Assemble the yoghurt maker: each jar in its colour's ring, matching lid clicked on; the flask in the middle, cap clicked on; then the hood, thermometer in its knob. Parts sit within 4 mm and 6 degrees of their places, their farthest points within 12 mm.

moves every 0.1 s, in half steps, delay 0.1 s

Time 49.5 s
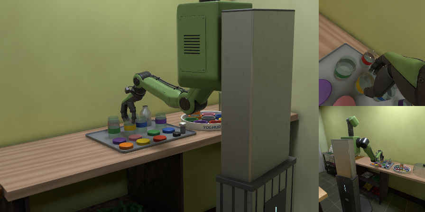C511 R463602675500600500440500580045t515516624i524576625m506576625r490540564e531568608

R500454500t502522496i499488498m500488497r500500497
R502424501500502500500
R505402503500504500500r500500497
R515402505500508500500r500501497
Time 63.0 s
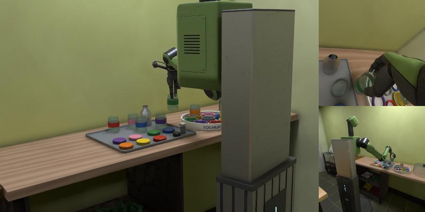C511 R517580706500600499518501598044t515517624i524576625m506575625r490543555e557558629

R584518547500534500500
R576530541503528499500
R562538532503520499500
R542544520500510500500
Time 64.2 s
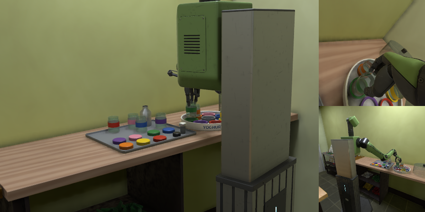C511 R538592718500600500543500590044t515517624i524576625m506575625r490543555e566554632

R496526498500496500500
R496532498500494500500
R498530499t500522495m501489497
R498518499502498501500
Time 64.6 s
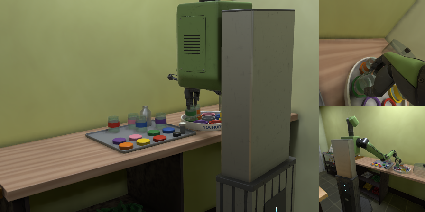C511 R537598718500600500541500591044t515517624i524576625m506575625r490543555e566555631

hold
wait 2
R500498500t500511499i499494500m500494499
Rt501500500i499500500m500499500
Rt500498500i500501500m500501500
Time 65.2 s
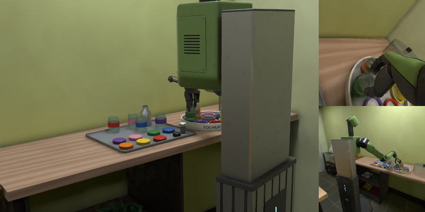C511 R537599718499600500540500592044t514516624i524576625m507576625r490543555e566556630

R498494499t500498500i500503500m500503500
R496474498498502499500t500497500i500504500m500504500
R495452497498504499500t500496500i500505500m500506500r500499503
R484442492500500500500r500499505
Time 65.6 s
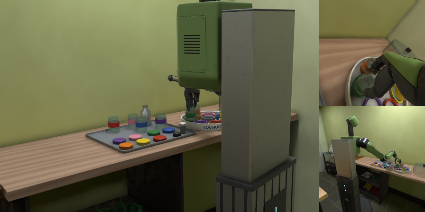C511 R537597718500600500541500591051t514513624i524579626m507579626r490543555e566556631

R472448484500494500500t501499500r500499506
R454470476500484500500m499501500r500499506
R438490468500474500500r500499505
R425502462498468499500r500499504
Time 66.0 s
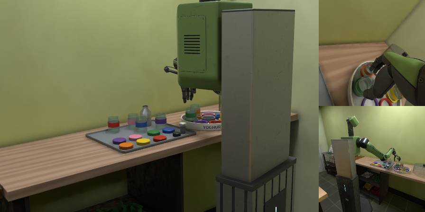C511 R531587715500600500536500593057t515511624i524582626m507583626r490541562e564555632

R419502461498466499500
R417504460500466500500
R417504460500464500500
R415504460500464500500
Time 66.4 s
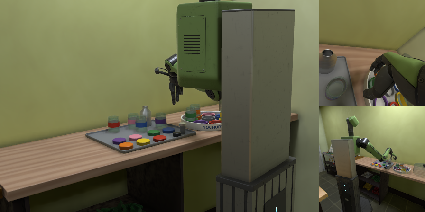C511 R513587705500600500509500600057t515511624i524582626m506583626r490540566e556561626

R414502461499466502500
R413504459499466502500
R412504458500464500500
R412504458500464500500
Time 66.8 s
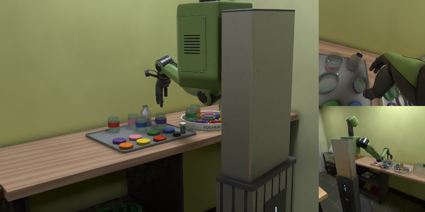C511 R497588698500600500486500599057t515511624i524582626m506583626r490540566e549563623

R413506459500466500500
R429510464499472502500
R447514472499480502500
R471508486
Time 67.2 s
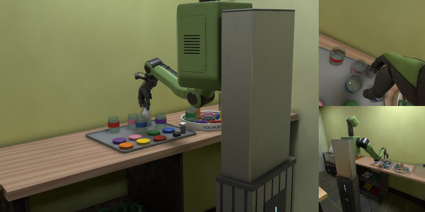C511 R478590689501600500461500592057t515511624i524582626m506583626r490540566e538564617

R489502495
R498500499
hold
R500504500
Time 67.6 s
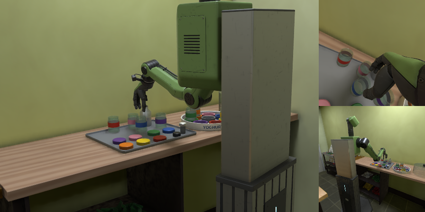C511 R476590688500600500458500591057t515511624i524582626m506583626r490540566e537564616

R501528498500498500500
R502550496
R501554498500496500500
R500544500
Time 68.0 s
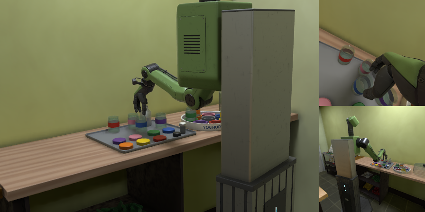C511 R476596687500600500458500591057t515511624i524582626m506583626r490540566e538566615

R500524500
hold
hold
hold
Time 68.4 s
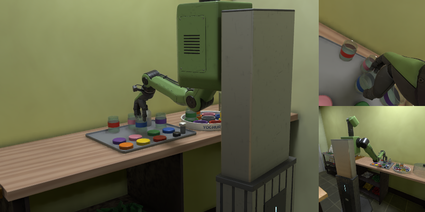C511 R476602687500600500457500590057t515511624i524582626m506583626r490540566e538567614

Rt500505500i500495500m500495500
hold
Rt500505500i500495500m500495500
Rt500504500i500495500m500494500
Rt500499500i500499500m500494500
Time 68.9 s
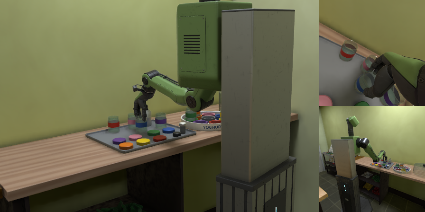C511 R476602687500600500457500590049t515515624i524578626m506578626r490540566e538567614

Rt500501500i499499500m500499500
Rt500509499i499496499m500497498r500500499
Rt501519497i499492498m500494497r500500497
Rt501523496i499489498m500491497
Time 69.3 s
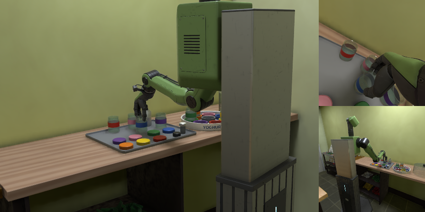C511 R476602687500600500457500590046t515515624i524576625m506576625r490540565e538567614

Rm500491498r500500497
R500488500t502522496i499488499m500489498r500500497
R500470500500502500500i499488498
R505446503502504501500m500489497r500500497
